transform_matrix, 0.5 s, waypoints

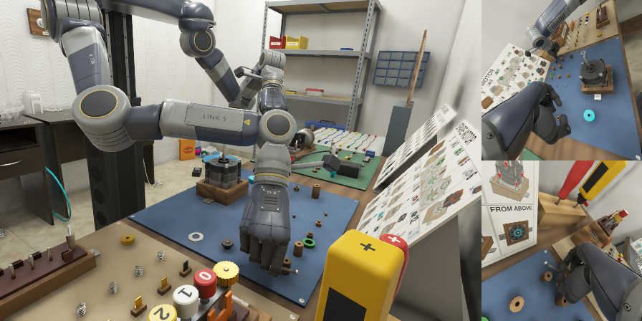R 625 -228 19, 0 0 -100, 42 -91 0, 0, tips 18 37 107, 19 51 108, 6 44 65, -10 41 58, -21 41 53. L 410 140 153, 0 0 -100, -56 83 0, 9, tips 18 -30 106, 18 -64 108, 6 -44 74, -10 -40 66, -21 -39 60. Base. Camera 764 -585 332, -49 82 -32, 85 53 6
right matrix: 0.906 0.423 0.002 0.625 0.423 -0.906 -0.001 -0.228 0.002 0.002 -1.000 0.019; gripper: 0.000; thumb: 0.018 0.037 0.107; index: 0.019 0.051 0.108; middle: 0.006 0.044 0.065; ring: -0.010 0.041 0.058; little: -0.021 0.041 0.053
left matrix: -0.828 -0.561 -0.005 0.410 -0.561 0.828 -0.002 0.140 0.005 0.001 -1.000 0.153; gripper: 0.009; thumb: 0.018 -0.030 0.106; index: 0.018 -0.064 0.108; middle: 0.006 -0.044 0.074; ring: -0.010 -0.040 0.066; little: -0.021 -0.039 0.060
base: 0.000 0.000 0.000

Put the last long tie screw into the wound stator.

right matrix: 0.848 0.531 -0.007 0.621 0.530 -0.846 0.053 -0.222 0.022 -0.048 -0.999 0.057; thumb: 0.018 0.041 0.104; index: 0.020 0.047 0.106
left matrix: -0.828 -0.561 -0.005 0.410 -0.561 0.828 -0.001 0.140 0.005 0.002 -1.000 0.153; gripper: 0.010; index: 0.018 -0.064 0.107
